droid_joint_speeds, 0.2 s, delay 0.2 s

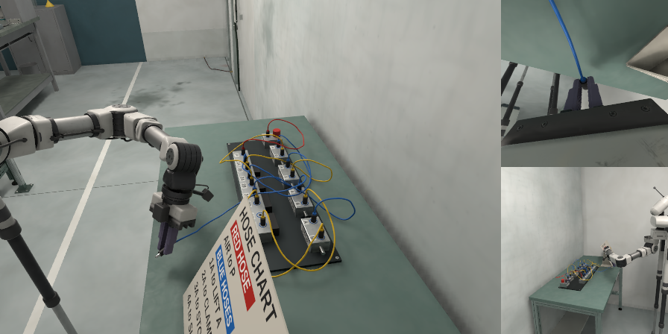R joints -46 76 89 115 78 89 -105, 601 -150 62, -33 -27 -90, 59 -80 2, 13. Torso joints 686. Base. Camera 682 -739 648, 18 82 -55, 97 -23 -2

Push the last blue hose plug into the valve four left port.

[0.30, 0.59, -0.36, 0.03, 0.10, 0.26, 0.31, 1.00, -0.013, 0.000, 0.000, 0.00]
